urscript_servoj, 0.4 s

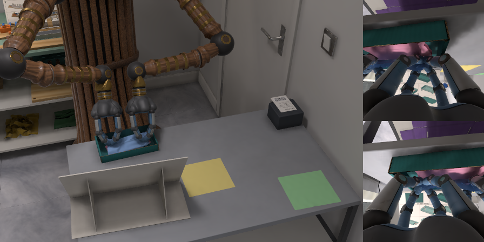R joints 42 83 -140 136 18 -87 90, 498 -221 42, 54 -19 -82, 78 47 41, 7, tips 0 -13 176, 11 -1 175, -1 13 176, -13 0 174. L joints 29 55 -112 120 15 -83 34, 546 -87 41, 54 -19 -82, -31 86 -40, 6, tips 0 12 177, 11 1 178, -1 -13 178, -11 -1 177. Torso joints 348. Base. Camera 1887 -675 1296, -68 39 -62, 50 86 -1
servoj([0.7346, 1.4542, -2.4390, 2.3808, 0.3178, -1.5269, 1.5647]) # right
rq_move(246) # right
set_thumb([0.000, -0.013, 0.176]) # right
set_index([0.011, -0.001, 0.175]) # right
set_middle([-0.001, 0.013, 0.176]) # right
set_ring([-0.013, 0.000, 0.174]) # right
servoj([0.5090, 0.9628, -1.9592, 2.0870, 0.2630, -1.4560, 0.5993]) # left
rq_move(247) # left
set_thumb([0.000, 0.012, 0.177]) # left
set_index([0.011, 0.001, 0.178]) # left
set_middle([-0.001, -0.013, 0.178]) # left
set_ring([-0.011, -0.001, 0.177]) # left
set_torso([0.348])
set_base([0.000, 0.000, 0.0000])

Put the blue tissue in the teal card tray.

servoj([0.7582, 1.4806, -2.4215, 2.3777, 0.3672, -1.4599, 1.5328]) # right
rq_move(230) # right
set_thumb([0.000, -0.024, 0.177]) # right
set_index([0.021, 0.000, 0.177]) # right
set_middle([0.000, 0.022, 0.177]) # right
set_ring([-0.024, 0.000, 0.176]) # right
servoj([0.4894, 0.9643, -1.9244, 2.0702, 0.3242, -1.4698, 0.5810]) # left
rq_move(237) # left
set_thumb([0.000, 0.021, 0.177]) # left
set_index([0.019, 0.000, 0.176]) # left
set_middle([0.000, -0.020, 0.176]) # left
set_ring([-0.020, 0.000, 0.176]) # left
set_base([0.000, 0.000, 0.0001])
